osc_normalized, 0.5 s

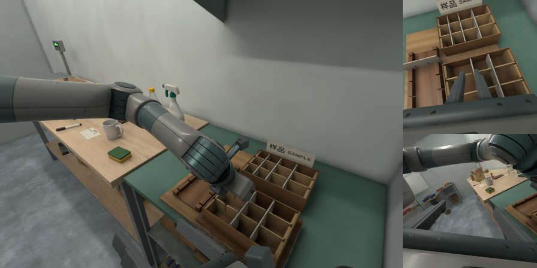R 349 -61 230, -3 99 -13, 83 -5 -56, 128. L 631 -65 115, 57 -1 -82, -2 -100 0, 24. Camera 266 -288 573, 58 63 -51, 71 -70 -4

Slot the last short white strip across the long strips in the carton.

[0.000, 0.002, 0.000, 0.000, 0.000, 0.000, -1.00, 0.154, 0.279, -0.006, 0.012, 0.022, -0.588, 0.62]
